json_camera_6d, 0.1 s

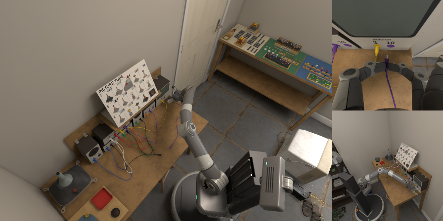R 36 -103 1793, -56 21 80, 62 -54 57, 4, tips 0 -17 158, 30 126 155, 0 10 161, -30 125 156. Camera 1460, 7 -59 -81
{"arm": {"position": [0.036, -0.103, 1.793], "rotation": [-0.549, -0.817, -0.178, 0.616, -0.540, 0.574], "gripper": 0.004, "thumb": [0.000, -0.017, 0.158], "index": [0.030, 0.126, 0.155], "middle": [0.000, 0.010, 0.161], "ring": [-0.030, 0.125, 0.156]}}

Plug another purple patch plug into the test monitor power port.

{"arm": {"position": [0.026, -0.102, 1.823], "rotation": [-0.536, -0.828, -0.163, 0.640, -0.525, 0.561], "gripper": 0.000, "thumb": [0.000, 0.006, 0.142], "index": [0.030, 0.126, 0.156], "middle": [0.000, -0.024, 0.133], "ring": [-0.030, 0.126, 0.156]}}
